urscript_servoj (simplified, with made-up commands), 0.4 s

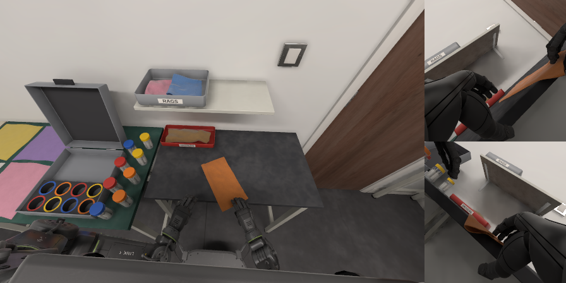R joints -29 -2 -4 83 -38 37 26, 341 -83 -14, 69 31 -65, 59 26 76, 51, tips 13 9 105, 18 73 105, 3 73 105, -11 71 102, -23 73 92. L joints 20 42 -104 96 -85 -71 129, 324 99 23, 69 -28 -67, -62 25 -74, 59, tips 13 -3 104, 18 -76 105, 3 -75 105, -10 -76 102, -23 -77 91. Torso joints 844. Base. Camera 127 5 709, 63 4 -78, 6 -100 0
right: servoj([-0.5011, -0.0372, -0.0654, 1.4421, -0.6578, 0.6450, 0.4617])
right: rq_move(93)
right: set_thumb([0.013, 0.009, 0.105])
right: set_index([0.018, 0.073, 0.105])
right: set_middle([0.003, 0.073, 0.105])
right: set_ring([-0.011, 0.071, 0.102])
right: set_little([-0.023, 0.073, 0.092])
left: servoj([0.3561, 0.7403, -1.8177, 1.6827, -1.4841, -1.2407, 2.2465])
left: rq_move(67)
left: set_thumb([0.013, -0.003, 0.104])
left: set_index([0.018, -0.076, 0.105])
left: set_middle([0.003, -0.075, 0.105])
left: set_ring([-0.010, -0.076, 0.102])
left: set_little([-0.023, -0.077, 0.091])
set_torso([0.844])
set_base([0.000, 0.000, 0.0000])

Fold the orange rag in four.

right: servoj([-0.5031, -0.0143, -0.0941, 1.4618, -0.6111, 0.6234, 0.4385])
right: rq_move(131)
right: set_thumb([0.013, 0.014, 0.105])
right: set_index([0.018, 0.065, 0.105])
right: set_middle([0.004, 0.065, 0.105])
right: set_ring([-0.011, 0.064, 0.102])
right: set_little([-0.023, 0.064, 0.092])
left: servoj([0.3558, 0.7394, -1.8177, 1.6803, -1.4846, -1.2409, 2.2478])
left: rq_move(66)
left: set_middle([0.003, -0.076, 0.105])
left: set_ring([-0.010, -0.075, 0.102])
left: set_little([-0.024, -0.077, 0.091])
